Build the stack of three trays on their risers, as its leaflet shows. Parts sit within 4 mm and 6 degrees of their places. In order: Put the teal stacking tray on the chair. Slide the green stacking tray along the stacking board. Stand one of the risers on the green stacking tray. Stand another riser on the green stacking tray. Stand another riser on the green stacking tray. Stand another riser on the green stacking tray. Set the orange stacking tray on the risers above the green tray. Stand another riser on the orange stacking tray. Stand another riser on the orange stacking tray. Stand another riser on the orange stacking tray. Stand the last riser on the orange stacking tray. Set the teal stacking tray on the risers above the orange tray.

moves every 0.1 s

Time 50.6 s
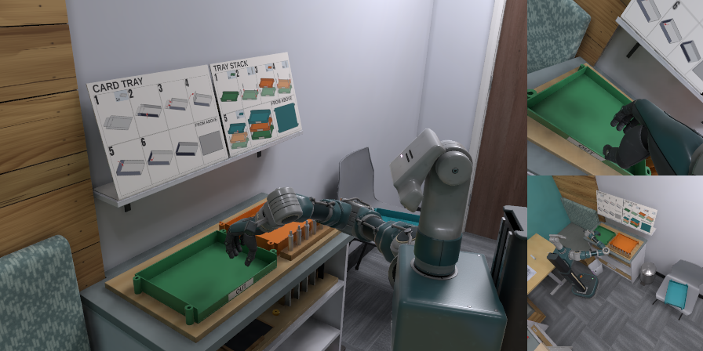C521 R485660520490599507421488561034t515522624i521571625m504571626r487572622l473574609e564649552

R534484540501498501500e567469514
R536492542501498501500
R537494543501497501500
R537494542
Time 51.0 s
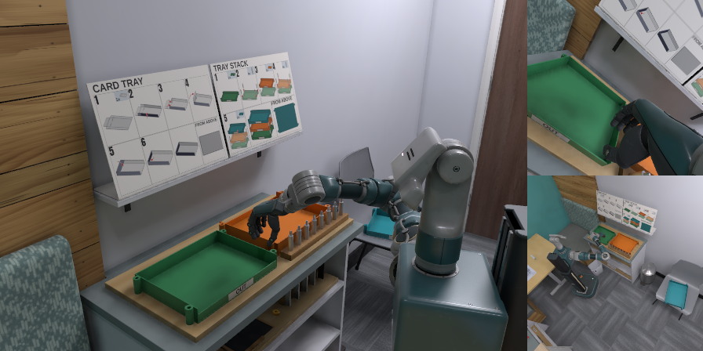C521 R500657539489599508419486558034t515522624i521571625m504571626r487572622l473574609e595634555

R537494543501498501500e579441478
R537494544501498501500
R537494545500498501500
R537494544500498501500
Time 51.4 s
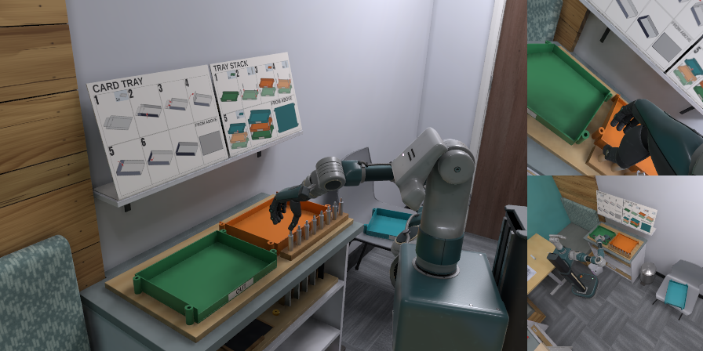C521 R515655557488599508418486555034t515522624i521571625m504571626r487572622l473574609e623612545

R537495544501498501500
R537495544501498501500
R536495544501498501500
R536495544501498501500
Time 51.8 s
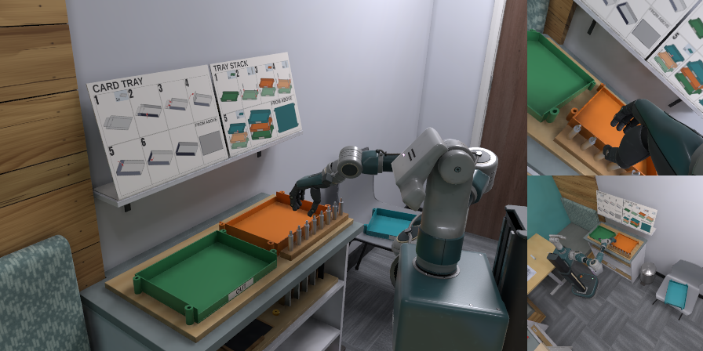C521 R529653573486599508417484553034t515522624i521571625m504571626r487572622l473574609e636606534

R537495544501498501500
R537495544501497501500
R536495544
R536496544501498500500
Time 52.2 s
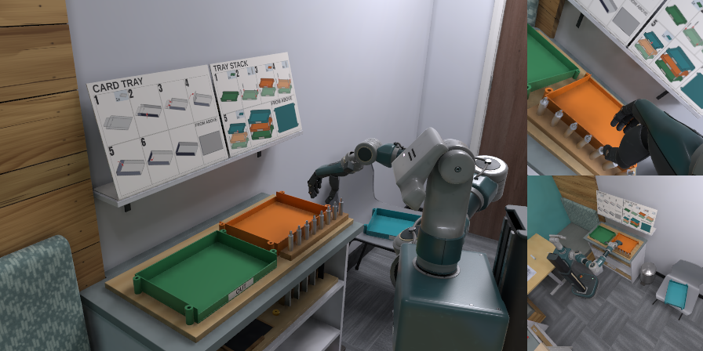C521 R546651594484598508415482550034t515522624i521571625m504571626r487572622l473574609e641610530

R536496543501497500500
R536496543501497500500
R535498542501498500500
R533502539501498500500
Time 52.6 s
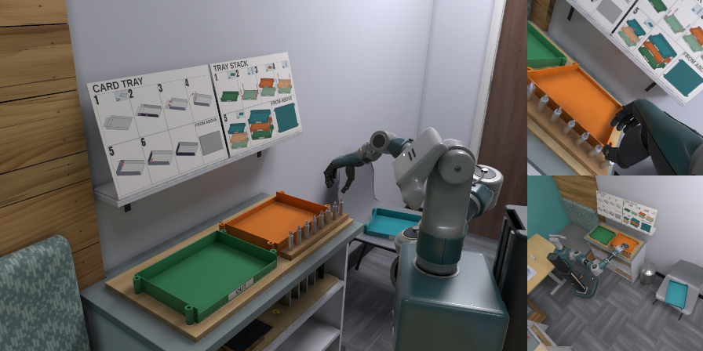C521 R562650613483598508414481547034t515522624i521571625m504571626r487572622l473574609e640617533

R526514531501498500500
R518524522
R510526512
R503521505
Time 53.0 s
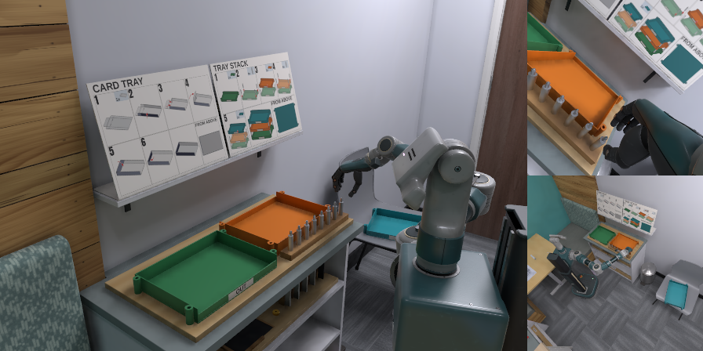C521 R569659621483598509413481545034t515522624i521571625m504571626r487572622l473574609e638622536

R500512500
hold
hold
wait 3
R499499499
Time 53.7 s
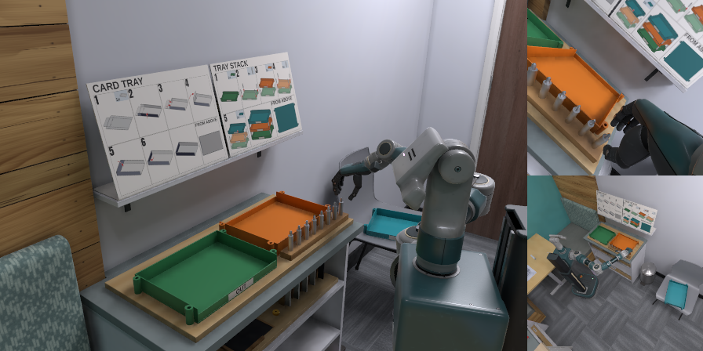C521 R569661621483598509413481545034t515522624i521571625m504571626r487572622l473574609e638623536

R498499499
hold
hold
hold
Re498507502
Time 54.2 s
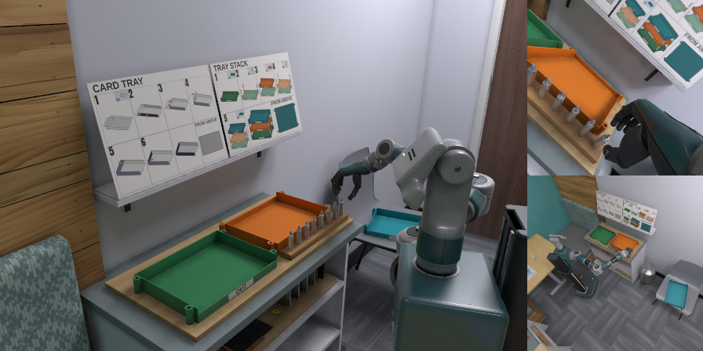C521 R568661621483598509413481545034t515522624i521571625m504571626r487572622l473574609e638623536

Re497515504
R500500499e497521504
hold
hold
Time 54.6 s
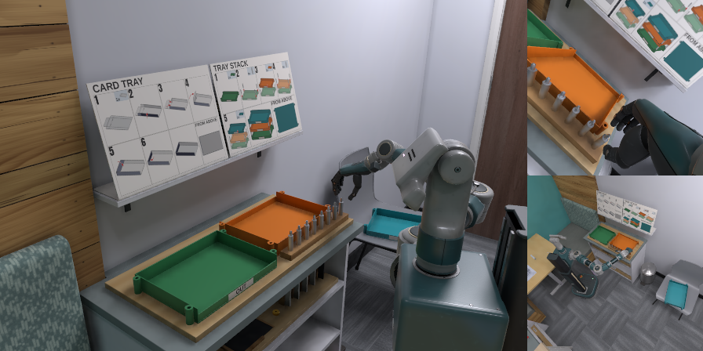C521 R568661621483598509413481545034t515522624i521571625m504571626r487572622l473574609e638629537

hold
hold
hold
R499500499
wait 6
R498502498t500505500i500495500m500495500r500494500l500495500
R497505498
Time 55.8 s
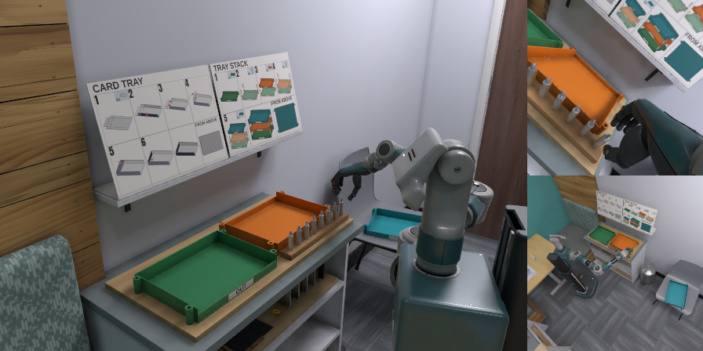C521 R568661621483598509413481545032t515523624i521571625m504570626r487571622l473573609e638629537

R497511498t500505500m500495500r500494500l500495500
R497517499t500504500i500495500m500494500r500494500l500495500
R498519499t499504500i500495500m500494500r500494500l500495500
R499517499t499504500i500495500m500494500r500494500l500495500
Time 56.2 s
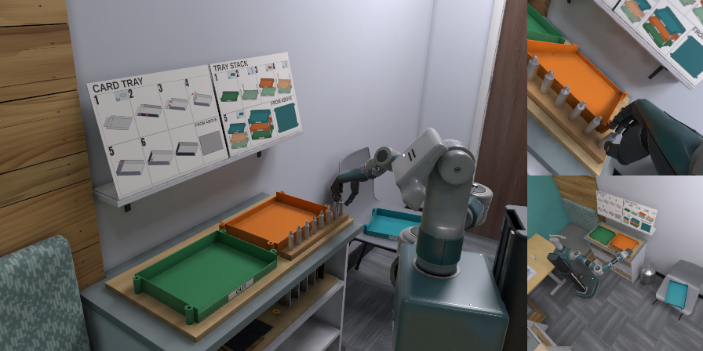C521 R567668621483598509413481545019t515529624i521564625m504563626r487563622l473566609e638630537

R500510499t500504500i500495500m500494500r500494500l500495500
R500504499t500505500i500495500m500495500l500496500
R500501499t500505500i500495500l500496500
Rt500502499i500499499m500499499r500496499l500494500
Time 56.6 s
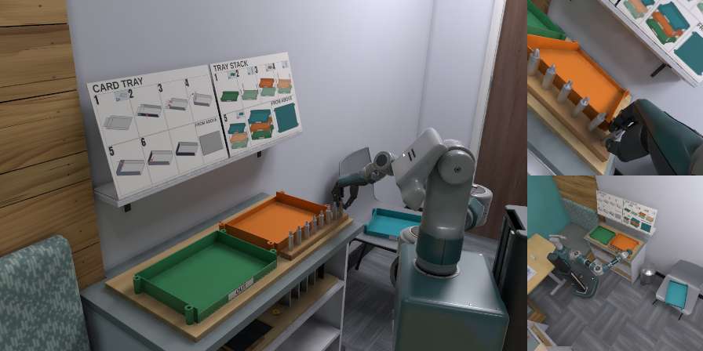C521 R567671621483598509413481545010t515533625i521559626m504558626r487557622l473561609e638631537

Rt500506498i500498499m500497498
Rt501507497i500498498
R500499499i500497499
R499495498t500507498i500496499m501496499r500498500l500498500
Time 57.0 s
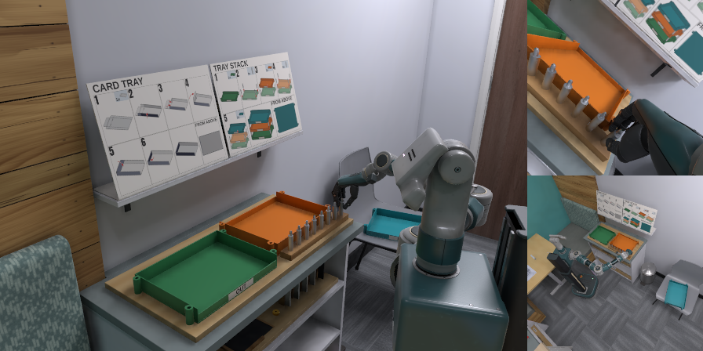C521 R567671621483598509413481545009t515534624i521559625m504558626r487554621l473556609e638631537

R499489498
R499480498
R499471498
R496459496
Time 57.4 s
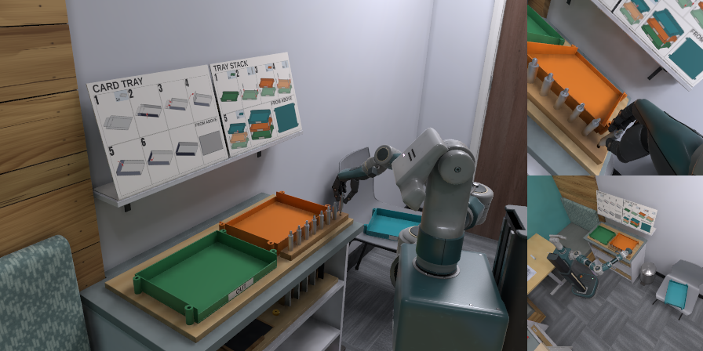C521 R567663621483598509413481545009t516534624i521558625m504558626r487552621l473554609e638629537

R491451493500499500500
R481451486
R472457479500499500500
R463468473500499500500
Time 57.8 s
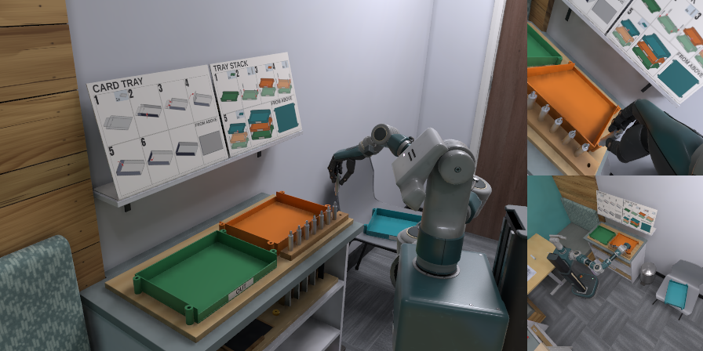C521 R560644616483598509413481544009t516534624i521558625m504558626r487552621l473554609e635625538

R457480469500499500500t500509498m500495498
R454492466500498500500t500510497i500496498
R453499466t499507498i500497499m500496498
R453503466499499500500t499506498
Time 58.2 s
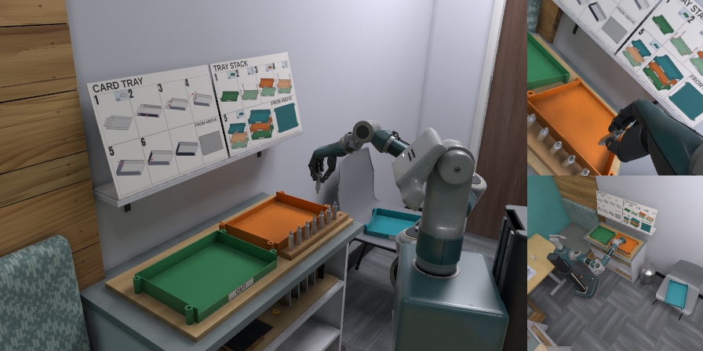C521 R542639603483598509412481543008t516534624i521558625m504558626r487552621l473554609e632622541

R453504466499498500500
R454505466500498500500
R454505465
R453504465500499500500
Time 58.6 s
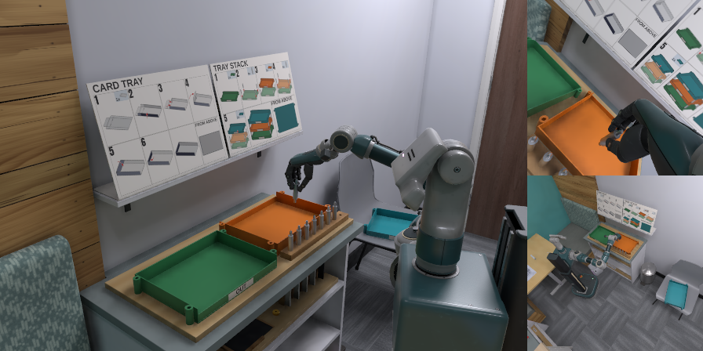C521 R522642589483598508411482541009t515534624i521558625m504557626r487552621l473554609e625622545

R453504466500498500500
R453504466
R454504466500498500500
R454504465
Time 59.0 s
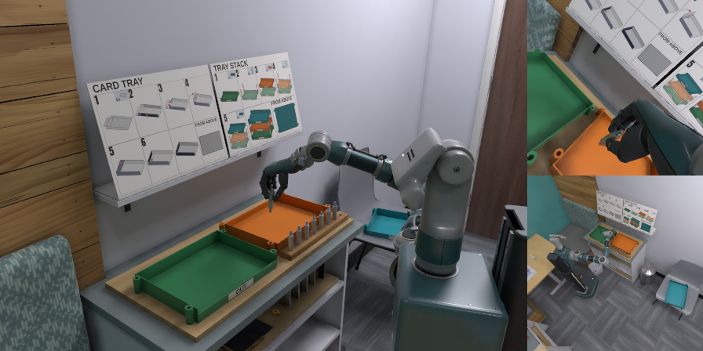C521 R502644576483598507410482539009t515534624i521558625m504557626r487552621l473554609e610626552

R455504465
R455504465500499500500
R455504466500498500500e452513507
R454504466e450510503
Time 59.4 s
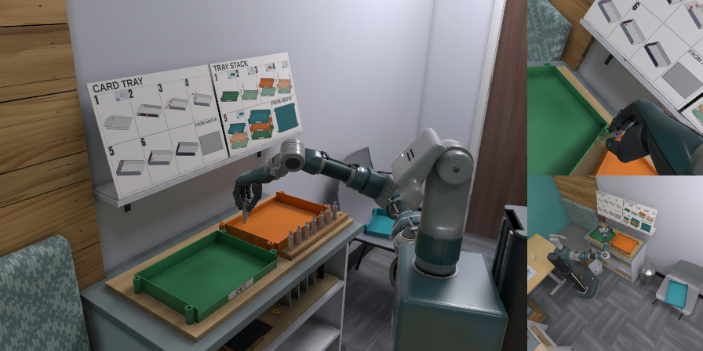C521 R483646562484598507409482538009t515534624i521558625m504557626r487552621l473554609e591632556

R454504465500499500500e450508500
R455504465500498500500e448510496
R455504466e450510493
R455504466500499500500e451506490
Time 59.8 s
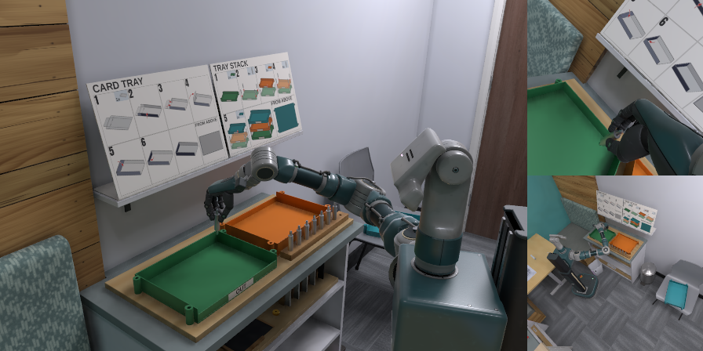C521 R463648548484599506408483536009t515534624i521558625m504557626r487552621l473554609e569636555

R455504465500499500500
R455504465500498500500
R455504466
R455504466500499500500
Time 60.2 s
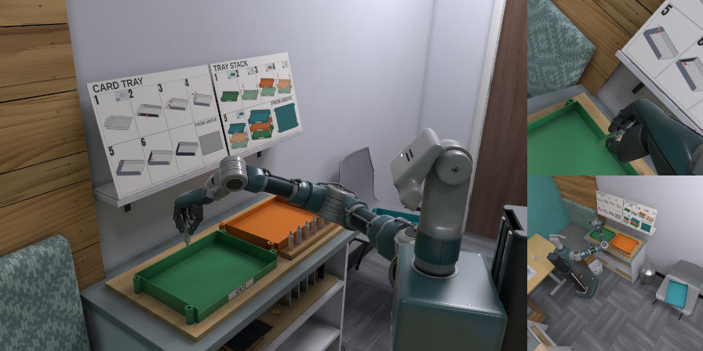C521 R444650534485599505407484534009t515534624i521558625m504557626r487552621l473554609e548637548

R455504466500499501500
R456504466500498501500t499509498m500495498
R458504468t499510497i499496499
R464503472501499500500
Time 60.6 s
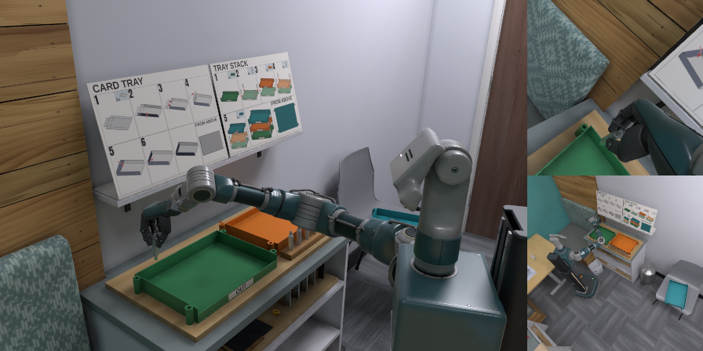C521 R427652522484599505407484532008t515534624i521558625m504557626r487552621l473554609e530637537

R471504477t500510497i500495498m501493497e475495477
R481509485
R490512492t499507498i500496499m501494497
R497509496i499497500m500495498
